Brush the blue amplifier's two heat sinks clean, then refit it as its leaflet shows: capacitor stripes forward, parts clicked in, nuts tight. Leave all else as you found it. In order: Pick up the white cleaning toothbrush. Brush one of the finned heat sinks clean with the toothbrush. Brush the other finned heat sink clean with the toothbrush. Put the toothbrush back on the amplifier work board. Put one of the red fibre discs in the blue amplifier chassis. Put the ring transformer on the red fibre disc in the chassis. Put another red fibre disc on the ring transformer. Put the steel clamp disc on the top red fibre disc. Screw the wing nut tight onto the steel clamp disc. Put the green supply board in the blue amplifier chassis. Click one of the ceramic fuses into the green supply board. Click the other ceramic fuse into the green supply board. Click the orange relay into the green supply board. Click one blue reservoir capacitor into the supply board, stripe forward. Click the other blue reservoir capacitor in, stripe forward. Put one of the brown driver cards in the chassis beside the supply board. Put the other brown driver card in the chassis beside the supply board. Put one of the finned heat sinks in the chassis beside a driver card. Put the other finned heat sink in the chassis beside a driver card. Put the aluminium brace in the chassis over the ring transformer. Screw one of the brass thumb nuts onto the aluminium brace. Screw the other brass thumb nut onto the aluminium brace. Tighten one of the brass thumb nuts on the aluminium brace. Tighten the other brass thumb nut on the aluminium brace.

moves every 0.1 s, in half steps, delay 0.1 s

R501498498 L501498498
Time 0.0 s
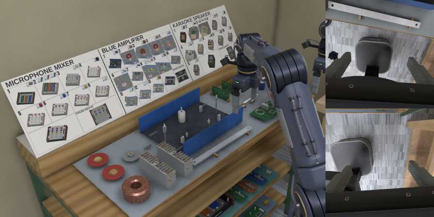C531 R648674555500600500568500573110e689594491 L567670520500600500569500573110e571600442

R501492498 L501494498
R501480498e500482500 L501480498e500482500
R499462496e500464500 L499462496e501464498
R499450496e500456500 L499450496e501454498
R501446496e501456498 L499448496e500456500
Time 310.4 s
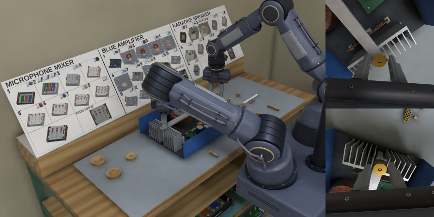C531 R551700592500600500594500467034e597593550 L493700540500600500512500401034e497614467

R503500497500386500500 L503498500500386500500e513482512
R501500499500386500500 L503498500500386500500
R503500500500386500500 L501498499500384500500
R503498500500386500500 L501498499500384500500
R503498500500388500500 L501498499500388500500e516486512
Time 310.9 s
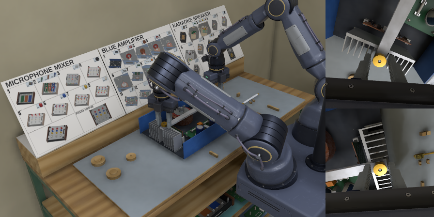C531 R551700592500600500582500557034e603593559 L493700540500600500587500451034e501607469

R501498499500386500500 L503498500500386500500
R501498499500386500500 L501498499500386500500
R501498499499384501500 L501496499500384500500
R501500499499384501500 L501498499500384500500e516486515
R503498500500386500500 L503498500500386500500
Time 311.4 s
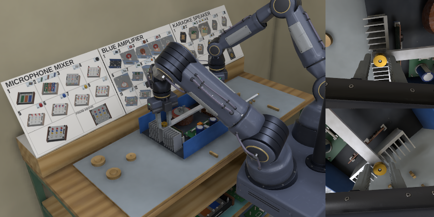C531 R551700592500600500483500599034e610595567 L493700540500600500581500559034e507602473

R501498499500386500500 L501498499500386500500
R501500499500386500500 L501498499500386500500
R501500499500386500500 L501498499501386501500
R501500499500386500500 L503498500499386501500e519490517
R503498500500388500500 L503498500500388500500
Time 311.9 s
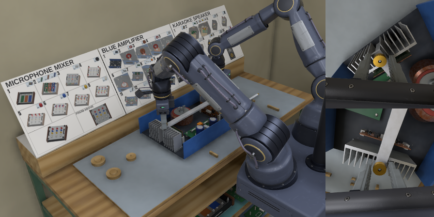C531 R551700592500600500406500534034e614598575 L493700540500600500489500599034e513598477

R501498499500386500500 L501500499500386500500
R501498499500386500466 L501498499501386501466
R503500497499386501500 L501498499500386500500
R501500499499392501500 L501498499500392500500
R501498499500434500500 L501498499500434500500e509498511
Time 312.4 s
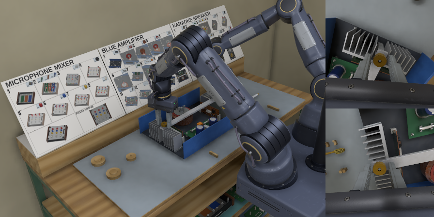C531 R551700592500600500423500436034e619603581 L493700540500600500409500541033e519595482

R501498499500474500500 L501498499499474501500
R501498499500496500500
hold
L501498499501500501500
hold
hold
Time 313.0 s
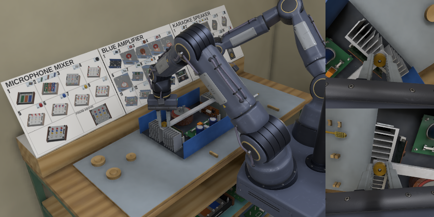C531 R551700592500600500446500416024e620604583 L493700540500600500401500512022e520594483

R501498499500546500500 L501498499500546500500
R501498499500592500500 L501498499500594500500
R501498499500612500500 L503498497500614500500
R501498499500614500500 L503498497500614500500
R501498499501616499500 L503498497500614500500e471516482
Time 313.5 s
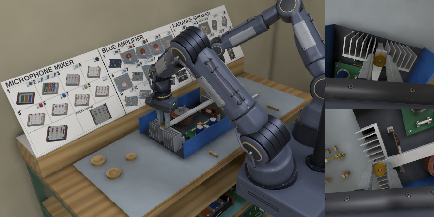C531 R551700592500600499406500465024e618602580 L493700540500600500428500569022e517595481

R501498499501614499500 L503498497500614500500
R501498499501614499500 L503500497500612500500
R503498500501616499500 L503500497500616500500
R503498500501614499500e474486469 L503500497499614499500
R503498500501614499500 L503500497499614499500
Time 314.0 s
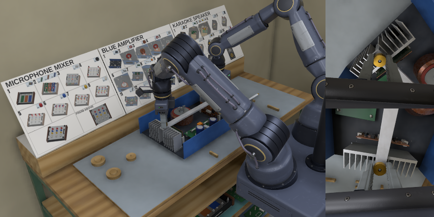C531 R551700592500600500423500563024e614597573 L493700540500600500523500597022e511599476

R503498500501614499500 L503500497499614499500e472524486
R503498500500616500500 L503500497499616499500
R501498499500614500500 L503500497500614500500
R501498499500614500500 L503500497500614500500
R501498499500614500500 L503500497499614501500e477526490
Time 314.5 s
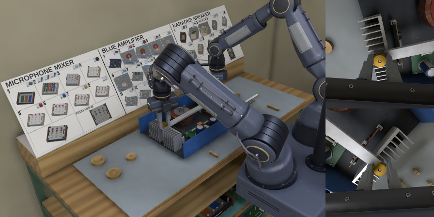C531 R551700592500600500506500600024e608594565 L493700540500600500592500539022e505604472

R501498499500614500500 L503500497499616501500
R503498497500614500500 L503500497500614500500
R503498497500614500500 L503500497500612500500
R503498497500614500500 L503500497499614501500
R503498497500612500500 L503500497499612501500e478528494
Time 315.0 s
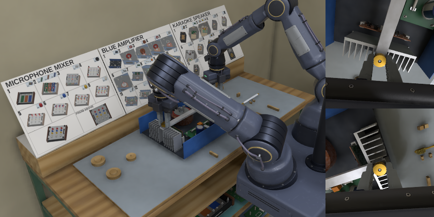C531 R551700592500600500589500545024e602592557 L493700540500600500580500440022e500609468

R501498499500612500500 L501500499500614500500
R501498499500608500500 L501500499500608500500
R501498499500482500500 L501498499500480500500
hold
hold
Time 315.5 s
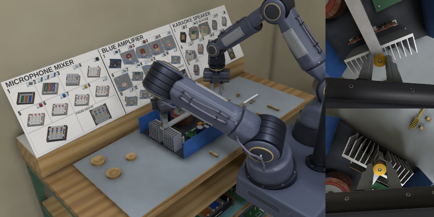C531 R551700592500600500599500490024e598592552 L493700540500600500534500406022e497613467

hold
hold
L501498499500544500500e490516496
L501498499500590500500
L501498499500610500500
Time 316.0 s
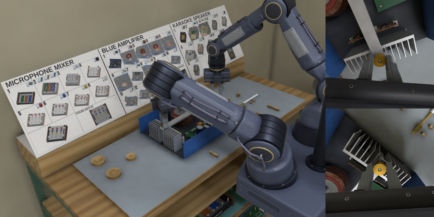C531 R551700592500600500600500493023e599592553 L493700540500600500528500404022e497613467

R501498499500500500500 L501498499500482500500
hold
hold
hold
hold
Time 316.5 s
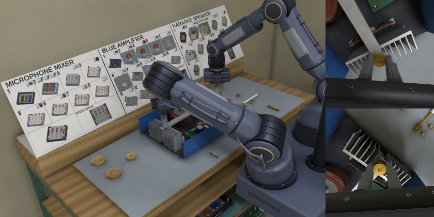C531 R551700592500600500600500493023e599592553 L493700540500600500516500401022e497613466

R501498499500530500500 L503498500500528500500e491514498
R501498499500558500500 L503498500500556500500
R501498499500572500500 L501498499500572500500
R501498499500566500500 L501498499500570500500
R501498499500542500500 L501498499500546500500
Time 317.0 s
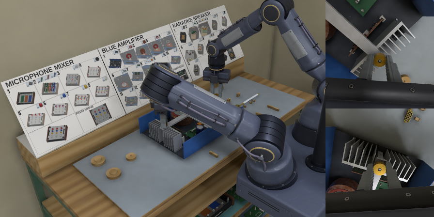C531 R551700592500600500589500455022e597593550 L493700540500600500479500402022e495616466

hold
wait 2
R503498500501502501500
R503498500501502501516 L504498498500504500515
hold
hold
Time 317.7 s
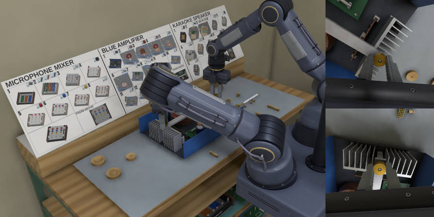C531 R551700592500600500583500445022e595593549 L492700540500600500467500406022e495617465

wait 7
L503498500
hold
hold
hold
R501488499 L503484500
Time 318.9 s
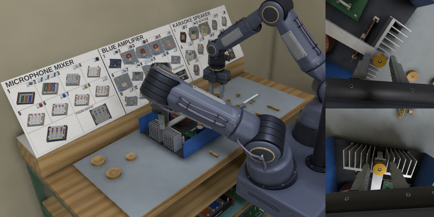C531 R551700592500600501583500444038e595593548 L493700540500600500465500406037e495617465

R503474500 L503470497500498500500
R514456502 L499454489501484501500
R531448507 L496446475501466501500
R562444515 L495444452500446500500e522458455
R587446523 L491446432500428500500e530454443
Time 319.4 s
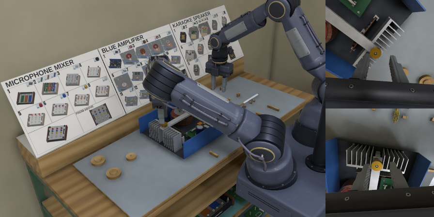C531 R554692593500600501583500444038e600589547 L492692538500600501477501403037e498611462

R606450526 L488452424500420500500
R610454527 L486456420500416500500
R599464525499500499500 L489464428499424499500
R583472521 L490470440499434499500
R560482517 L492480458499450499500
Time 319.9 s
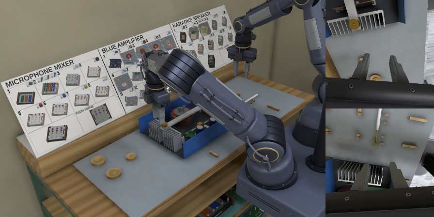C531 R581679600500600500583500444038e621580547 L489679517500600501550501413037e509598446

R537488509 L496488475500468500500
R519494503 L499496489500486500500
hold
hold
L501498499499500501500
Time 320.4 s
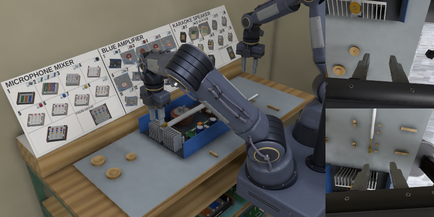C531 R588677602500600500583500444038e627579547 L488677513500600501567500425037e514594443

hold
hold
hold
hold
hold
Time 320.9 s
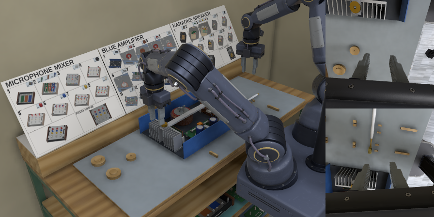C531 R588677602500600500583500444038e627579547 L487677513499600500567500426037e514593443

hold
hold
hold
hold
hold
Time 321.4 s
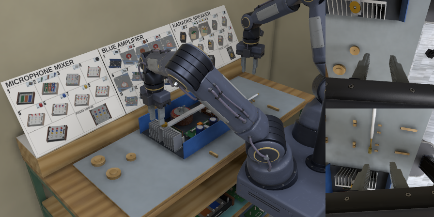C531 R588677602500600500583500444038e627579547 L487677513499600500567500426037e514593443

done
